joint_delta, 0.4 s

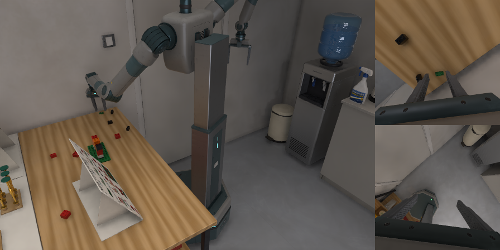R joints 35 145 -119 141 66 -17 73, -42 -539 325, 0 0 -100, -95 -31 0, 128. L joints 38 13 -35 64 -144 83 146, 684 159 47, 8 -14 -99, 84 54 -1, 54. Torso joints 931. Base. Camera -820 1315 1030, 46 -71 -53, -84 -55 0

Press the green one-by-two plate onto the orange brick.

R500501499500500500500500 L510483498466488476506500 B500500500
